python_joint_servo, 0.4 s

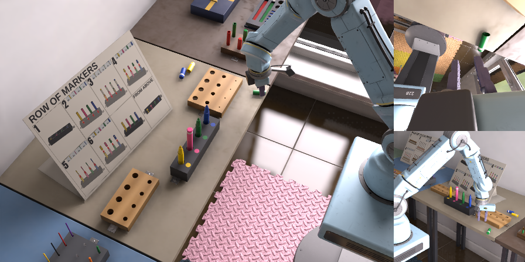R joints 22 43 6 110 -31 40 -46, 498 -160 78, -14 -9 -99, 60 -80 -1, 26. Torso joints 519. Base. Camera 219 863 1207, 27 -55 -79, -89 -45 0
arm.servo_j([0.375, 0.758, 0.109, 1.922, -0.548, 0.700, -0.804])
arm.gripper.move(0.026)
torso.move(0.519)
base.move(0.000, 0.000, 0.000)

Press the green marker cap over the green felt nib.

arm.servo_j([0.542, 0.823, 0.163, 1.891, -0.411, 0.516, -0.768])
